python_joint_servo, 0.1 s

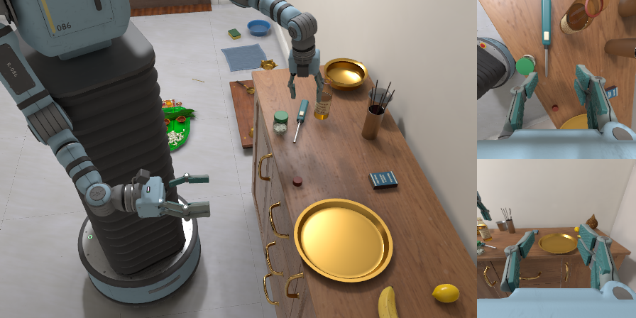R joints 27 -10 52 88 -56 78, 534 76 223, 47 89 0, 89 -47 0, 76. L joints 1 65 88 57 -87 -45, 321 543 170, 6 14 -99, 69 71 14, 65. Torso joints 465. Camera 1111 -182 1022, -58 35 -74, 52 85 0
right.servo_j([0.480, -0.183, 0.907, 1.528, -0.984, 1.359])
right.gripper.move(0.076)
left.servo_j([0.015, 1.133, 1.536, 0.991, -1.510, -0.791])
left.gripper.move(0.065)
torso.move(0.465)

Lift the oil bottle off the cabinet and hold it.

left.servo_j([0.053, 1.132, 1.534, 0.956, -1.547, -0.495])
